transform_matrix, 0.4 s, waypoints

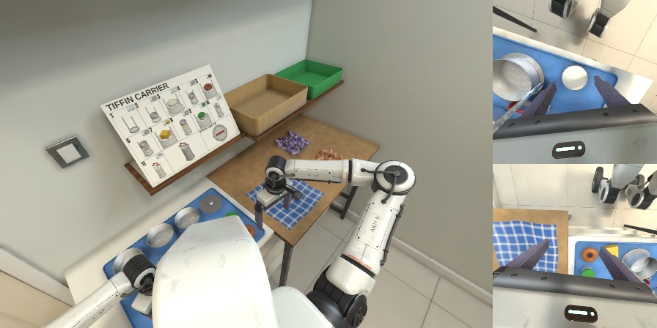R 379 -363 157, 0 0 -100, 0 100 0, 128. L 404 86 67, 0 0 -100, -54 84 0, 97. Base. Camera 38 -4 900, 59 -43 -69, -62 -78 -5
right matrix: -1.000 0.002 0.003 0.379 0.002 1.000 0.003 -0.363 -0.003 0.003 -1.000 0.157; gripper: 0.128
left matrix: -0.842 -0.540 -0.002 0.404 -0.540 0.842 0.000 0.086 0.001 0.001 -1.000 0.067; gripper: 0.097
base: 0.000 0.000 0.000

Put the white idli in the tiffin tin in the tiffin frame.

left matrix: -0.842 -0.540 -0.002 0.404 -0.540 0.842 0.000 0.086 0.002 0.002 -1.000 0.016
